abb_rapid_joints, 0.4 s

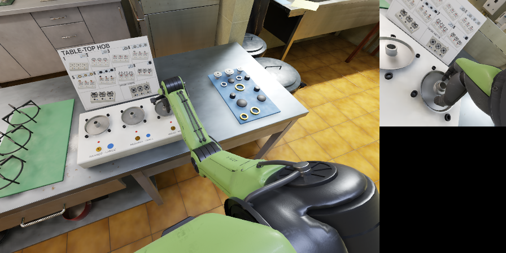R joints 33 1 78 -74 1, 659 -165 80, -1 0 -100, 100 -3 -1, 32, tips 15 15 125, 15 80 126, 6 44 74, -10 40 66. Torso joints 807. Base. Head -26 54. Camera 115 -32 672, 52 -25 -81, -44 -90 0
MoveAbsJ [33.1,0.9,78.0,-74.4,1.2], vmax, fine, tool0;
g_MoveTo 32.2;
Set_thumb [14.9,14.6,124.5];
Set_index [15.3,79.9,125.6];
Set_middle [6.4,43.7,74.0];
Set_ring [-10.3,40.1,65.7];
Set_torso [806.9];
Set_base [0.0,0.0,0.0];
Set_head [-25.9,54.5];

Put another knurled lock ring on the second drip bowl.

MoveAbsJ [37.4,1.2,84.3,-85.0,1.6], vmax, fine, tool0;
Set_thumb [15.1,14.5,124.5];
Set_index [15.1,79.2,125.6];
Set_middle [5.7,43.7,74.3];
Set_ring [-10.4,40.4,65.3];
Set_head [-25.8,54.5];
